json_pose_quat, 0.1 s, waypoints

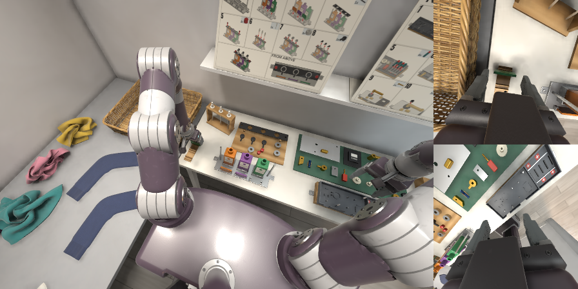R 376 -393 216, 0 1 -100, -53 -85 -1, 74. L 407 304 64, 29 -1 -96, -1 -100 0, 72. Base. Camera 5 24 820, 47 18 -86, 36 -93 0
{"right": {"position": [0.376, -0.393, 0.216], "rotation": [0.003, -0.961, 0.278, -0.001], "gripper": 0.074}, "left": {"position": [0.407, 0.304, 0.064], "rotation": [0.002, 0.989, -0.005, 0.148], "gripper": 0.072}, "base": [0.000, 0.000, 0.000]}

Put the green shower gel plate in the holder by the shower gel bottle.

{"right": {"position": [0.376, -0.394, 0.216], "rotation": [0.003, -0.961, 0.278, -0.002]}, "left": {"position": [0.406, 0.304, 0.064], "rotation": [0.004, 0.989, -0.003, 0.148]}, "base": [0.000, 0.001, 0.000]}
